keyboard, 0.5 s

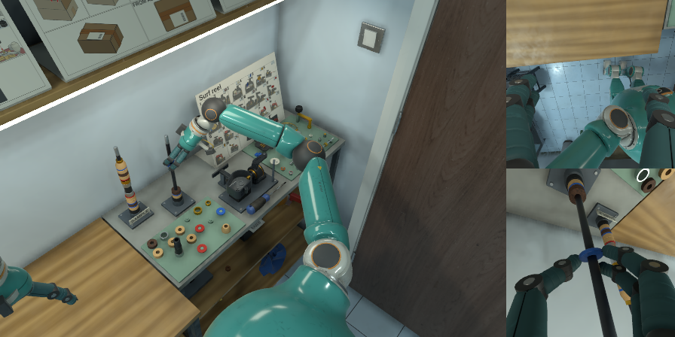R -248 854 907, -62 78 -7, -10 -17 -98, 21, tips 0 -20 146, 12 22 147, -12 15 146. L -376 662 297, 0 100 0, 77 0 64, 126, tips 0 75 145, 12 -74 147, -12 -74 147. Base. Camera 1058, 1 70 72, 100 -1 0

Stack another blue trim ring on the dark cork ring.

R> f80 w1 x15
